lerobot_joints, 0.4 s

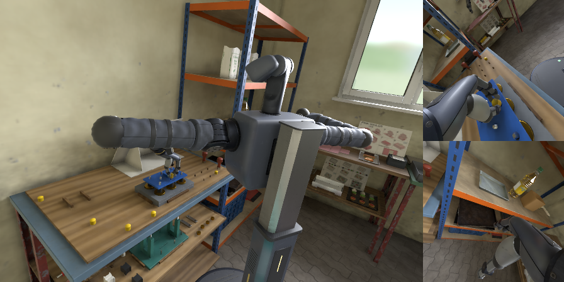R joints 99 107 -91 129 -100 63 -158, 391 -430 229, 0 0 -100, 100 5 0, 96, tips 15 -12 123, 21 106 124, 4 106 125, -13 107 122, -28 104 102. L joints 48 99 -70 134 107 -41 -49, 313 288 115, 0 0 -100, -34 94 0, 11, tips 15 -33 124, 25 -58 125, 5 -60 125, -10 -42 56, -22 -41 51. Torso joints 713. Base. Camera -585 569 632, 84 -44 -33, -42 -90 12
{"right_j1.pos": 99.3, "right_j2.pos": 106.9, "right_j3.pos": -91.0, "right_j4.pos": 128.6, "right_j5.pos": -100.1, "right_j6.pos": 62.8, "right_j7.pos": -158.4, "right_grip.pos": 100, "right_thumb_x.pos": 15.0, "right_thumb_y.pos": -12.0, "right_thumb_z.pos": 123.1, "right_index_x.pos": 21.1, "right_index_y.pos": 105.6, "right_index_z.pos": 124.2, "right_middle_x.pos": 4.0, "right_middle_y.pos": 106.3, "right_middle_z.pos": 125.3, "right_ring_x.pos": -12.5, "right_ring_y.pos": 106.7, "right_ring_z.pos": 121.6, "right_little_x.pos": -28.1, "right_little_y.pos": 104.4, "right_little_z.pos": 102.2, "left_j1.pos": 47.8, "left_j2.pos": 98.8, "left_j3.pos": -70.1, "left_j4.pos": 133.8, "left_j5.pos": 107.3, "left_j6.pos": -41.4, "left_j7.pos": -48.8, "left_grip.pos": 12, "left_thumb_x.pos": 14.8, "left_thumb_y.pos": -32.9, "left_thumb_z.pos": 124.0, "left_index_x.pos": 24.5, "left_index_y.pos": -57.8, "left_index_z.pos": 125.4, "left_middle_x.pos": 5.5, "left_middle_y.pos": -60.2, "left_middle_z.pos": 125.0, "left_ring_x.pos": -10.3, "left_ring_y.pos": -41.9, "left_ring_z.pos": 56.1, "left_little_x.pos": -21.7, "left_little_y.pos": -41.1, "left_little_z.pos": 51.4, "t1.pos": 713.0, "forward.pos": 0.0, "left.pos": 0.0, "turn_left.pos": 0.0}

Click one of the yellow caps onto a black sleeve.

{"right_j1.pos": 99.3, "right_j2.pos": 106.9, "right_j3.pos": -91.0, "right_j4.pos": 128.6, "right_j5.pos": -100.1, "right_j6.pos": 62.8, "right_j7.pos": -158.4, "right_grip.pos": 100, "right_thumb_x.pos": 14.9, "right_thumb_y.pos": -12.0, "right_thumb_z.pos": 123.1, "right_index_x.pos": 21.1, "right_index_y.pos": 105.6, "right_index_z.pos": 124.2, "right_middle_x.pos": 3.9, "right_middle_y.pos": 106.3, "right_middle_z.pos": 125.3, "right_ring_x.pos": -12.6, "right_ring_y.pos": 106.7, "right_ring_z.pos": 121.6, "right_little_x.pos": -28.2, "right_little_y.pos": 104.3, "right_little_z.pos": 102.2, "left_j1.pos": 47.0, "left_j2.pos": 98.1, "left_j3.pos": -70.9, "left_j4.pos": 133.3, "left_j5.pos": 106.2, "left_j6.pos": -40.3, "left_j7.pos": -49.0, "left_grip.pos": 0, "left_thumb_x.pos": 16.9, "left_thumb_y.pos": -51.3, "left_thumb_z.pos": 117.8, "left_index_x.pos": 22.1, "left_index_y.pos": -49.0, "left_index_z.pos": 122.3, "left_middle_x.pos": 5.3, "left_middle_y.pos": -52.0, "left_middle_z.pos": 121.3, "left_ring_x.pos": -10.1, "left_ring_y.pos": -41.8, "left_ring_z.pos": 56.4, "left_little_x.pos": -21.2, "left_little_y.pos": -41.1, "left_little_z.pos": 51.4, "t1.pos": 713.1, "forward.pos": 0.0, "left.pos": 0.0, "turn_left.pos": 0.0}
